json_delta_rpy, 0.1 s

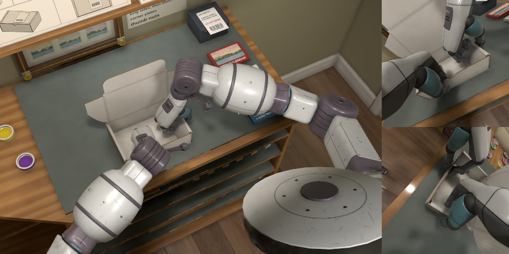R 710 -57 869, 10 -38 -92, 1 92 -38, 19, tips 22 33 153, 22 89 155, 8 54 93. L 647 79 874, 0 -9 -100, -100 2 0, 0, tips 21 -49 152, 29 -67 154, 5 -67 154. Base. Camera -50 345 2261, 45 -26 -85, -46 -89 3

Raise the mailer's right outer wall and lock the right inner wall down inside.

{"right": {"position": {"x": 0.4, "y": -0.9, "z": -0.4}, "grip": 0.13}}
